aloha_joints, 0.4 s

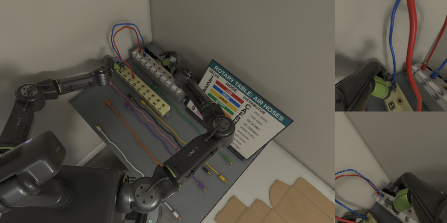R joints 91 49 -107 81 47 -7 121, 685 -196 194, 36 82 -45, 91 -40 0, 13, tips 15 27 124, 15 66 125, 6 44 74, -10 40 66, -22 39 59. L joints 84 11 -109 64 34 -48 140, 708 18 74, 43 -49 -76, -77 -64 -2, 2, tips 16 -35 124, 16 -58 126, 7 -45 63, -10 -43 56, -22 -42 50. Torso joints 457. Base. Camera 12 -278 1034, 42 2 -91, 8 -100 1
[1.465, 0.200, -1.908, 1.117, 0.595, -0.829, 2.448, 0.02, 0.016, -0.035, 0.124, 0.016, -0.058, 0.126, 0.007, -0.045, 0.063, -0.010, -0.043, 0.056, -0.022, -0.042, 0.050, 1.580, 0.859, -1.864, 1.415, 0.817, -0.125, 2.106, 0.14, 0.015, 0.027, 0.124, 0.015, 0.066, 0.125, 0.006, 0.044, 0.074, -0.010, 0.040, 0.066, -0.022, 0.039, 0.059, 0.457, 0.000, 0.000, 0.000]

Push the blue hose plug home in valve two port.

[1.461, 0.198, -1.908, 1.113, 0.591, -0.828, 2.450, 0.00, 0.017, -0.060, 0.113, 0.021, -0.032, 0.113, 0.007, -0.045, 0.063, -0.010, -0.042, 0.056, -0.022, -0.042, 0.051, 1.579, 0.857, -1.864, 1.413, 0.817, -0.124, 2.106, 0.14, 0.015, 0.027, 0.124, 0.015, 0.067, 0.125, 0.006, 0.044, 0.074, -0.010, 0.040, 0.066, -0.021, 0.039, 0.059, 0.457, 0.000, 0.000, 0.000]
